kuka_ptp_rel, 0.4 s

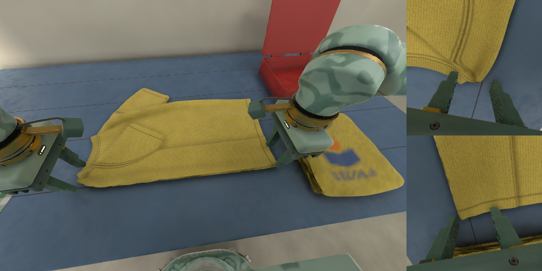R joints 117 57 -87 141 -118 113 -43, 394 -203 39, 0 0 -100, 100 1 0, 46. L joints 136 68 -109 142 132 -104 15, 392 258 38, 1 0 -100, -100 -1 -1, 46. Torso joints 133. Base. Head -7 54. Camera 242 -9 351, 58 -7 -81, -12 -99 0

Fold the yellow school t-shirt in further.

R: PTP_REL {A1 6.51, A2 -1.90, A3 2.58, A4 -5.83, A5 4.83, A6 5.90, A7 -6.12}
L: PTP_REL {A1 6.11, A2 -3.34, A3 2.75, A4 -6.73, A5 12.06, A6 -5.95, A7 -0.97}
